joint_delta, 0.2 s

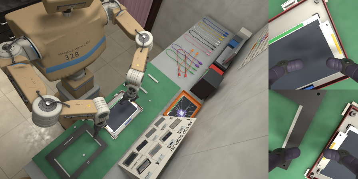R joints 94 14 -110 82 -71 5 44, 426 -168 56, 1 0 -100, -42 91 0, 35, tips 0 -28 130, 0 23 130. L joints 93 -3 -112 67 -71 10 47, 426 79 55, 0 0 -100, 42 91 0, 35, tips 0 28 130, 0 -23 130. Torso joints 555. Base. Camera 600 -355 1012, -19 49 -85, 73 65 21

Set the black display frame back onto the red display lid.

R502518495510503504652496t500504500i500499500 L496479501479497504661496t500496500i500501500 B500500500
